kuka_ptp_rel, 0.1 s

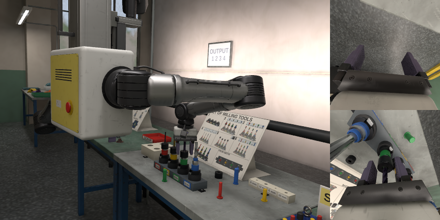R joints 91 25 -110 117 82 -73 -141, 407 -57 129, 0 0 -100, -81 58 -1, 46. L joints -20 53 12 144 59 -111 38, 256 369 118, 0 0 -100, 0 -100 0, 94. Torso joints 350. Base. Camera -395 -918 458, 62 78 -13, 78 -62 4

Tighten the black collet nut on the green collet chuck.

R: PTP_REL {A1 0.02, A2 -0.12, A3 -0.04, A4 -0.05, A5 0.05, A6 -0.04, A7 -1.41}
R: GRIP(23.2)
L: PTP_REL {A1 -0.04, A2 0.01, A3 0.06, A4 -0.01, A5 0.01, A6 0.01, A7 -0.03}
